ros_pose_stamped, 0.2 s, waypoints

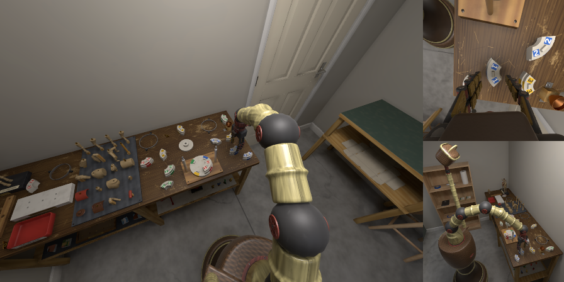R 671 304 910, 1 0 -100, 56 83 0, 62. Base. Head 23 53. Camera 49 225 1761, 55 23 -80, 39 -92 0
pose: {position: {x: 0.6706, y: 0.3041, z: 0.9104}, orientation: {x: 0.290, y: 0.957, z: 0.000, w: 0.003}}
gripper: {position: 0.0621}
base: {forward: 0.0000, left: 0.0000, turn_left: 0.000}
head: {pan: 0.400, tilt: 0.923}

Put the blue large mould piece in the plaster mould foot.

pose: {position: {x: 0.6693, y: 0.3051, z: 0.8976}, orientation: {x: 0.290, y: 0.957, z: 0.001, w: 0.003}}
